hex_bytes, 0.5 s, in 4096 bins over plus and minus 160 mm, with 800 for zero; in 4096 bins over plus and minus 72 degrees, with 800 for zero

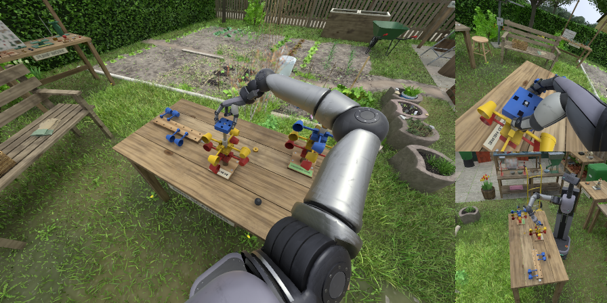R -11 374 453, -25 86 -45, -87 0 49, 53, tips 13 5 104, 20 71 106, 5 71 105, -8 36 47. Base. Head -33 50. Camera 646, 0 77 64, 100 0 0

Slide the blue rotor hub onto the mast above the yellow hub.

79B7FA8A380080080085D800800800800800800800800800800800800800800800800800
